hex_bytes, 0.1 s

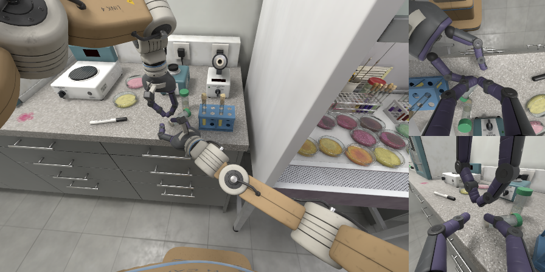R -124 425 419, -61 20 77, 78 0 62, 25, tips 0 -21 146, 0 21 147. L -126 383 425, 0 100 1, -99 -1 10, 0, tips 0 8 146, 0 -5 147. Camera 481, 0 76 65, 100 0 0

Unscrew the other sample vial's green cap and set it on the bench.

800801800800800800CCB8008008008008008008008007FC8078035ADFFF800800800800800800
